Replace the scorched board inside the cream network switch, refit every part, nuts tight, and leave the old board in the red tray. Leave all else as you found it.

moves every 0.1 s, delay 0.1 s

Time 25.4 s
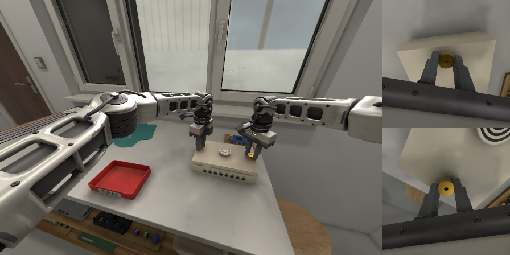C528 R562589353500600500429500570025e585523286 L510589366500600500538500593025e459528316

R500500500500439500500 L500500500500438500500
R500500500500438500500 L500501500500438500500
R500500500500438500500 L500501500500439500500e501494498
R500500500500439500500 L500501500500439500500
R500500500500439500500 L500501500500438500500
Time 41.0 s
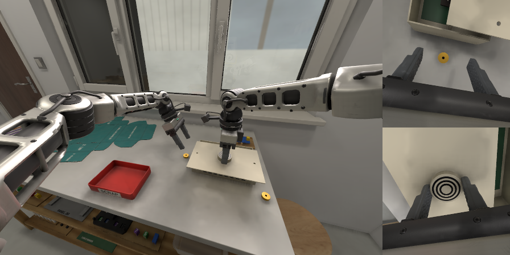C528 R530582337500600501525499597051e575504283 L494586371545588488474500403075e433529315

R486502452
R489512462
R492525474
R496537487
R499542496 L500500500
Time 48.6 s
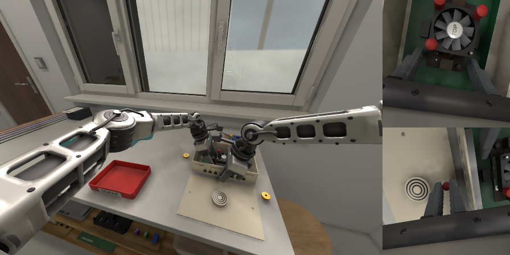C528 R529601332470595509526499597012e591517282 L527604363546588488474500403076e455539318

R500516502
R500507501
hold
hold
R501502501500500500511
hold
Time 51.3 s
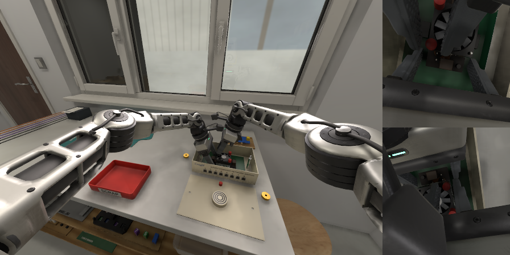C528 R532594368470595509526499597023e562535293 L527604363546588488474500403076e455539318

R501501501499500500477
hold
hold
hold
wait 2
R500497502
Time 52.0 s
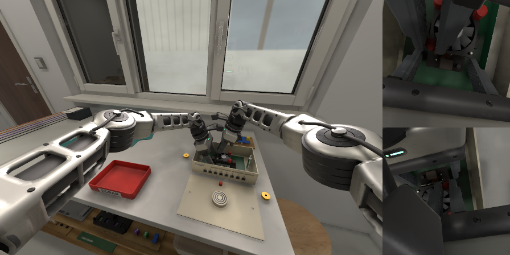C528 R532594368471595508525500597012e561536293 L527604363546588488474500403076e455539318

R500493502
R500488502
R500485502
R500494501
hold
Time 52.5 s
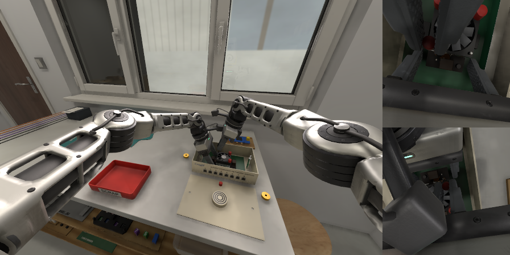C528 R532590368471595508526500597012e561533293 L527604363546588488474500403076e455539318

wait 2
R501502501
R501501500
R501495498
R502489495
R502491486
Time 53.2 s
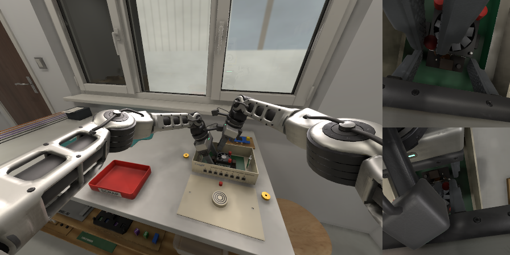C528 R532588367471595508526500597012e565530293 L527604363546588488474500403076e455539318

R503497476
R504500468e543473483
R504501460
R504502453
R505502450
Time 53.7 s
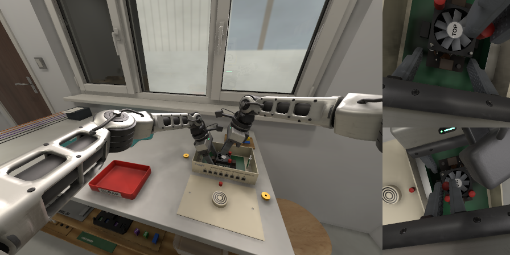C528 R534586351471595509526499597012e587517284 L527604363546588488474500403076e455539318

R504504452
R504511461
R502520473
R501531487
R500538497
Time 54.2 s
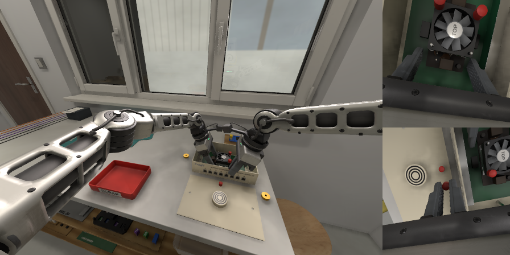C528 R536591331470595508526500597012e597514277 L527604363546588488474500403076e455539318

R500536501
R501527501
R501515501
R500506501
hold
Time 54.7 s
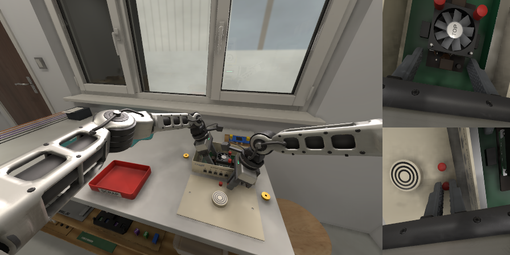C528 R536605330470595508526500597012e596519280 L527604363546588488474500403076e455539318

hold
R501502501500500500511
hold
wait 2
R500498501
R500490501
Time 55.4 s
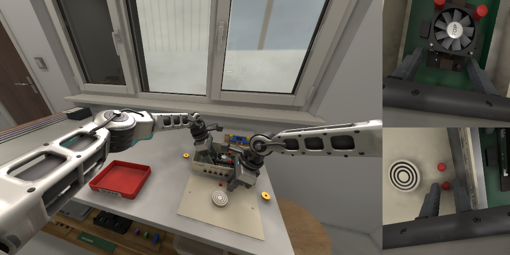C528 R536605330471595508526500597023e596519280 L527604363546588488474500403076e455539318

R500479501
R501468502
R501463506
R504470516
R506481528
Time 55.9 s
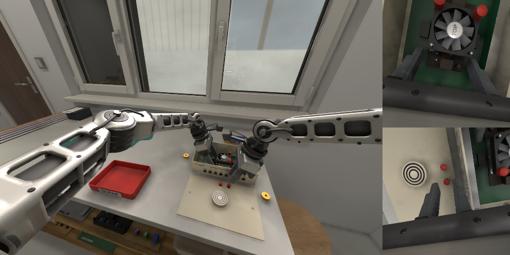C528 R536591332471595508526499597023e597513277 L527604363546588488474500403076e455539318

R509492540
R510500544
R508507537
R506513526
R503518514
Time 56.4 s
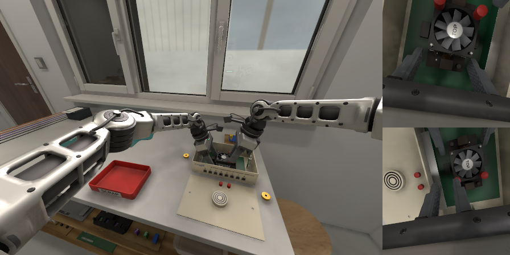C528 R540588350470595508525500597023e588521284 L527604363546588488474500403076e455539318

R501519506
R501513502
R501506501
hold
hold
